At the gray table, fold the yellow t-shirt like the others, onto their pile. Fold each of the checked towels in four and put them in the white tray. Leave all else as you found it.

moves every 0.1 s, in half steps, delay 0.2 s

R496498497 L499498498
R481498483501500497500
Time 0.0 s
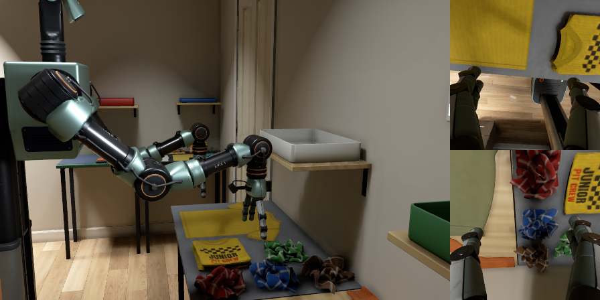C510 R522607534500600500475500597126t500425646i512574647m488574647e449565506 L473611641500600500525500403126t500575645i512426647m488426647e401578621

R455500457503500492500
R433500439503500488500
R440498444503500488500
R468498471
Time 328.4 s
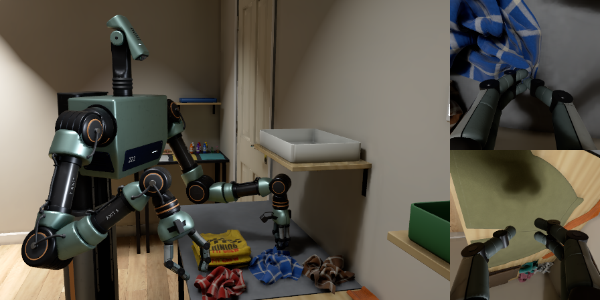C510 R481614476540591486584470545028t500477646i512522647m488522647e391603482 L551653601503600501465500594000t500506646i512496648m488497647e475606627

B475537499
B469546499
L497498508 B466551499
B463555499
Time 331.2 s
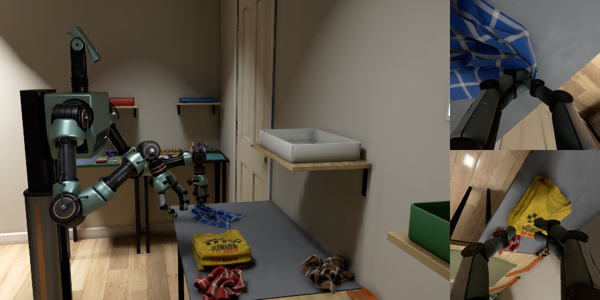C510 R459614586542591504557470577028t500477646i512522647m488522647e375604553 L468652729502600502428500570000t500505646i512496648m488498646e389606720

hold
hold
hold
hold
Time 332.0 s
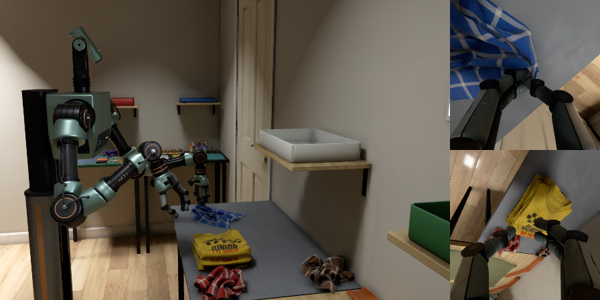C510 R459614586542591504557470577028t500477646i512522647m488522647e375603552 L469653729502600502428500570000t500505646i512496648m488498646e390606719

L456500486482474504500
L457500485482474504500
L456500481483474506500
L455500479485474505500
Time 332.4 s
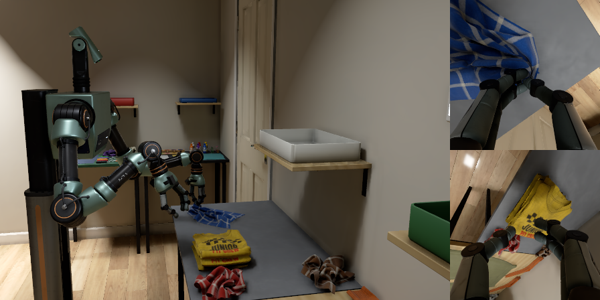C510 R459614586542591504557470577028t500477646i512522647m488522647e375603552 L463653727500600493419504559000t500505646i512496648m488498646e385608722

L456500477486474507500
L456502477485474510500
L457500474485476510500
L456502472486476509500
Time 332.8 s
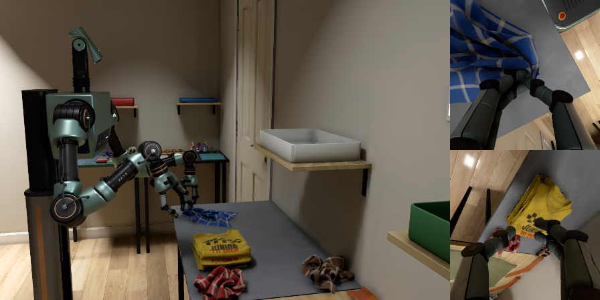C510 R459614586542591504557470577028t500477646i512522647m488522647e375603552 L454653722498598482410506542000t500505646i512496648m488498646e378610725

L455502470487474510500
L457502470487476510500
L473500480492484506500
hold
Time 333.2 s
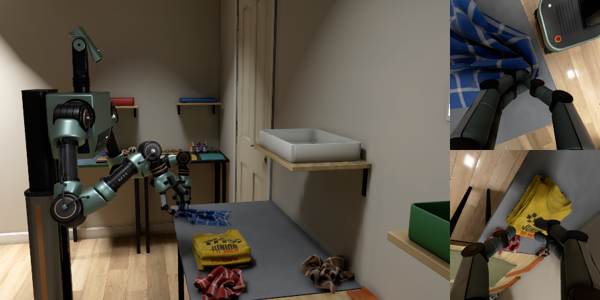C510 R459614586542591504557470577028t500477646i512522647m488522647e375603552 L445654716495596473403502525000t500505646i512496648m488498646e370612726

L499498498498500501500
hold
L498498501t500474484
Lt500484489i500513492m500510493
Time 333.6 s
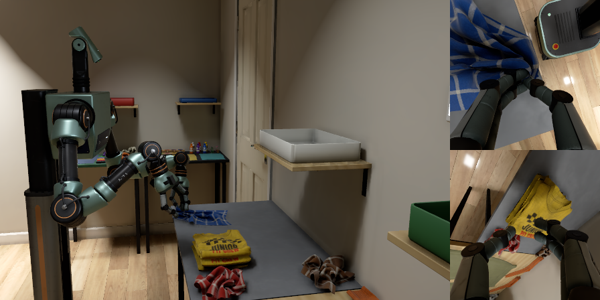C510 R459614586542591504557470577028t500477646i512522647m488522647e375604552 L442654714495595470402501520000t500505646i512496648m488498646e367612726

Lt500502497i500496498m500493499
Lt500516499i500483499m500482500
Lt500519501i500481500m500479501
Li500484500m500484501
Lt500506501i500493501m500493501
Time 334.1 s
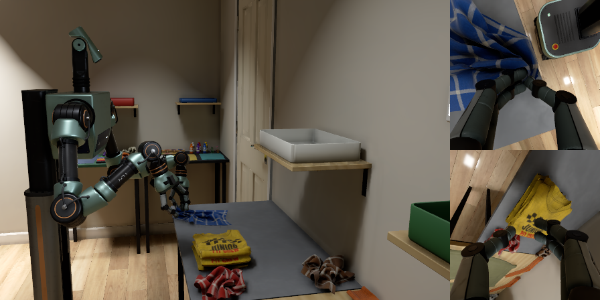C510 R459614586542591504557470577028t500477646i512522647m488522647e375604552 L442654714494595470402501521001t500510644i512492646m488492645e367612726

Lt500501500i500498500m500499500
hold
Li500501500
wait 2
L498496501
L499484503
L500470504501500497500
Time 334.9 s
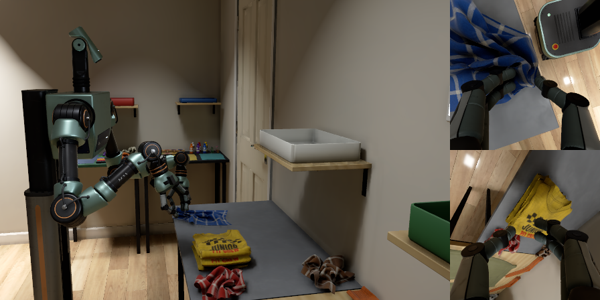C510 R459614586542591504557470577028t500477646i512522647m488522647e375604552 L442654714494595470402501520028t500523645i512478647m488478646e367612726

L501454506500506491500
L505444506500514482500
L515440508501520475500
L522444509501522473500
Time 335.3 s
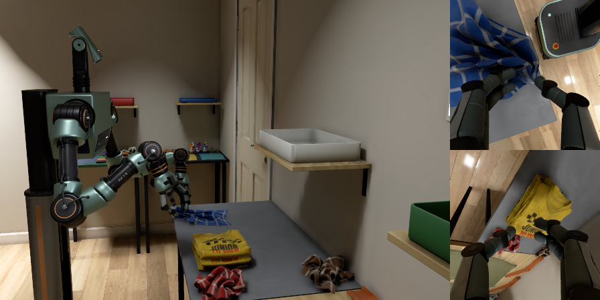C510 R459614586542591504557470577028t500477646i512522647m488522647e375604552 L443648715497595470402503522028t500523645i512478647m488478646e368612728

L517464508501514484500
hold
L500498500
hold
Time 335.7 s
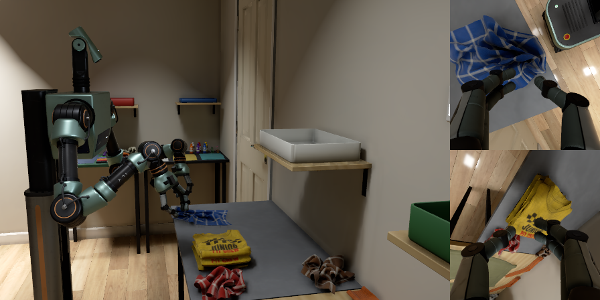C510 R459614586542591504557470577028t500477646i512522647m488522647e375603552 L447638716508595470408518534028t500523645i512478647m488478646e368610733

B500501500
B502509501
B505523501
B508539502
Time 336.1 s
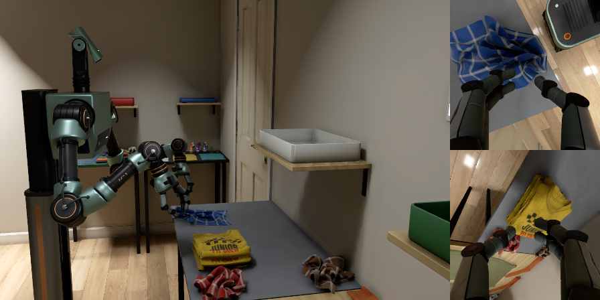C510 R459614586542591504557470577028t500477646i512522647m488522647e375604552 L447637716508595470408518534028t500523645i512478647m488478646e368610733

B510551503
L499502512497500499500 B511555503
L497498504 B511553503
B509544503
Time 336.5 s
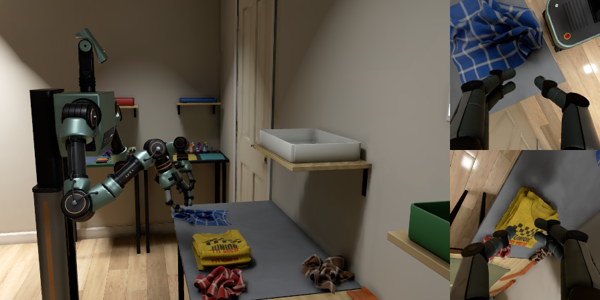C510 R462614604542591505556470577028t500477646i512522647m488522647e378604567 L448638734508595471408518534028t500523645i512478647m488478646e369610747

B506530502
B503513501
hold
hold
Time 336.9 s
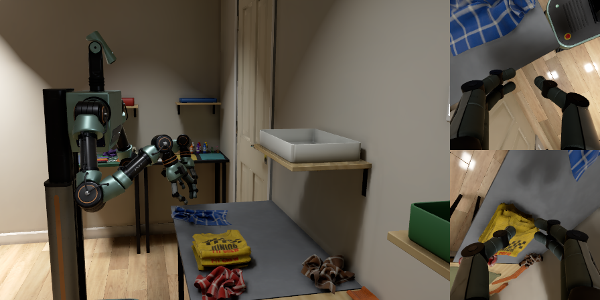C510 R464614623542591504556471578028t500477646i512522647m488522647e380603586 L450638753508595470408519533028t500523645i512478647m488478646e370610767

hold
hold
hold
hold
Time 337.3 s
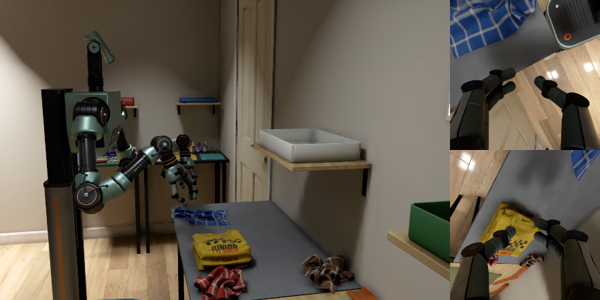C510 R464614620542591505556470577028t500477646i512522647m488522647e380603586 L450637751509595470408519533028t500523645i512478647m488478646e370610767

hold
hold
hold
hold
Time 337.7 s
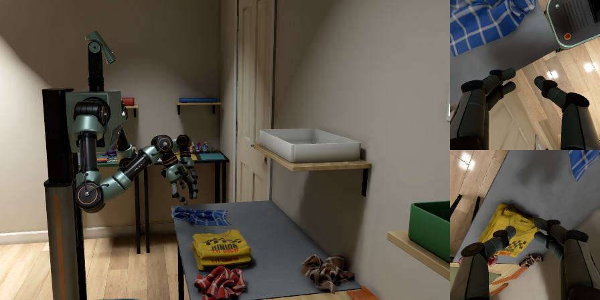C510 R464614621542591505556470578028t500477646i512522647m488522647e380604587 L450638752509595470407519533028t500523645i512478647m488478646e370610767

R508500507496492502500 L506498499501508497500
R518504514495486503500 L514496496502516495500
R526506517493480503500 L519496493504522494500
R527506516492480502500 L521496492506524493500
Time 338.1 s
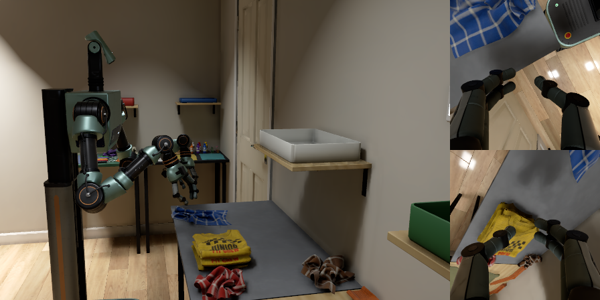C510 R465614622541591505553472580028t500477646i512522647m488522647e381604588 L450637751509595470409520537028t500523645i512478647m488478646e371610767

R528506518492478502500 L520496491506526493500
R528506518490476502500 L520494491506526493500
R530506521491474504500 L523494492506528493500
R531508523491474504500 L524496491506528493500
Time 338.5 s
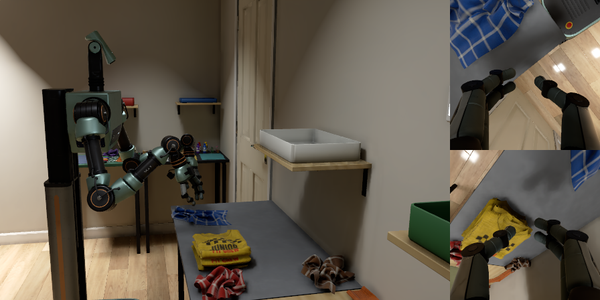C510 R471616626538592506541477588028t500477646i512522647m488522647e387609600 L455637750508596472418522553028t500523645i512478647m488478646e376610762

R532510525491472504500 L526496490506530493500
R533510527490470502500 L527496487506532493500
R531510527490470502500 L527496487506534493500
R532512529491470504500 L526498485506534490500
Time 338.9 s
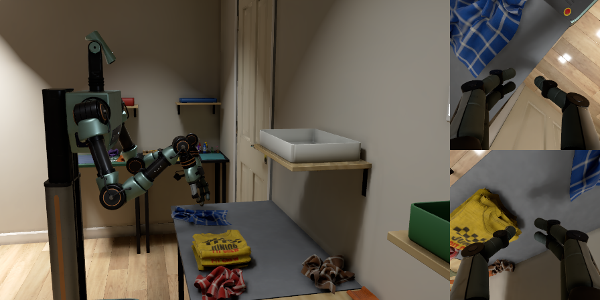C510 R478618630533594507523485596028t500477646i512522647m488522647e394610612 L461636748507596474432524569028t500523645i512478647m488478646e382610757

R530514530491468504500 L528498484506534490500
R529514533491468504500 L527500483507536492500
R527516534491468504500 L529500482506536493500
R528516535493466503500 L528502480506536493500
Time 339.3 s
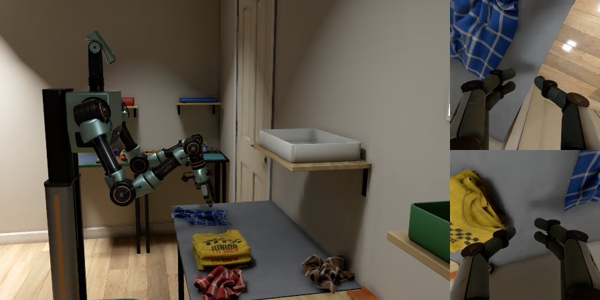C510 R485621637529595508501492600028t500477646i512522647m488522647e401608622 L467636745506597477453524585028t500523645i512478647m488478646e388608751

R524518537494466505500 L530502479506536493500
R522520538494466505500 L527504478506538493500
R520520542494466505500 L528504476506538493500
R517522541494466505500 L528506476506536493500
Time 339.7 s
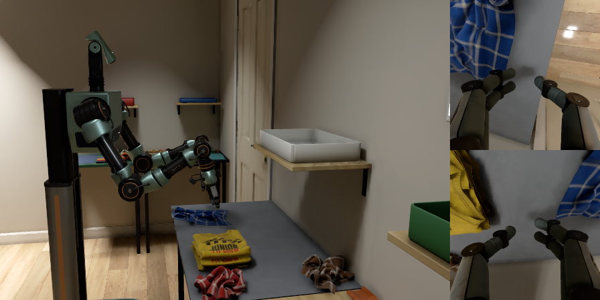C510 R491625644523597509477496597028t500477646i512522647m488522647e406606631 L473637740505598479478522595028t500523645i512478647m488478646e394606746

R513522542494466505500 L527506474506536493500
R513522542495466504500 L526508475506536493500
R510524544496466506500 L527510472506536493500
R510524544496468506500 L525510473506534493500
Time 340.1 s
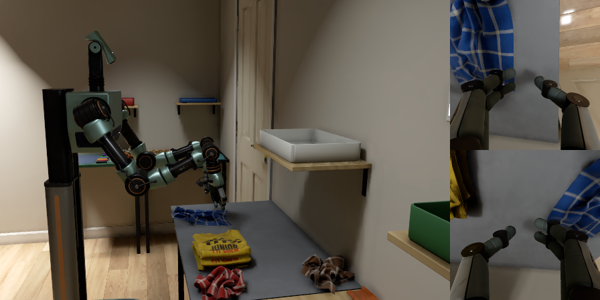C510 R494631653516598509454499589028t500477646i512522647m488522647e411603638 L479639735504598481505518598028t500523645i512478647m488478646e399603740

R507524543498470505500 L525510473505532496500
R504524542498470505500 L525510473505532496500
R505524544500470504500 L524510471505534496500
R504524542500470504500 L522510472504532494500
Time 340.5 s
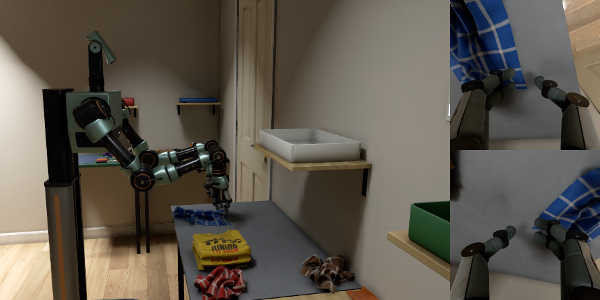C510 R497636662509599510435498576028t500477646i512522647m488522647e414599644 L485642730503599484530515594028t500523645i512478647m488478646e404600736

R502522541500472504500 L518510474505530496500
R500522538500474504500 L519508475505528496500
R501520535500476504500 L518508476503526496500
R501520535500476504500 L518508476503524496500
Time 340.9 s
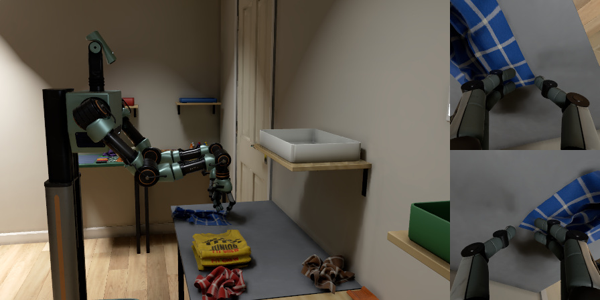C510 R498642671503599511420496560028t500477646i512522647m488522647e418595648 L490644724503599486551510585028t500523645i512478647m488478646e408596732

R500516533502478504500 L517510479503522496500
R499514527502482504500 L514506482504520498500
R499508516501488502500 L506502488502514499500
hold
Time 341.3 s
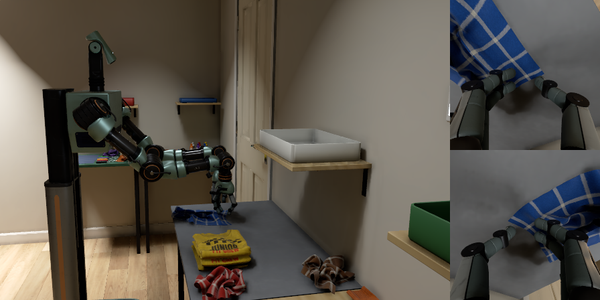C510 R498646678498599512412493546028t500477646i512522647m488522647e422591651 L494647719503599488565507576028t500523645i512478647m488478646e412592730

R496498502
hold
hold
hold
